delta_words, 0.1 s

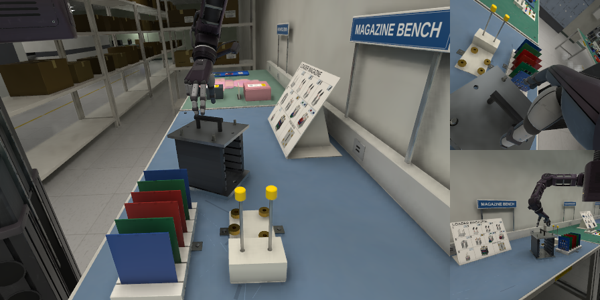R -59 180 661, 3 100 1, -31 2 -95, 81, tips 12 -10 103, 20 87 105, 5 89 105, -8 34 57, -18 32 51. Base. Camera 415, -2 43 90, 100 6 0

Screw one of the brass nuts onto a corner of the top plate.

R tipaway 0t500500501i500502500m500500500r500500500l500500499 B500500500
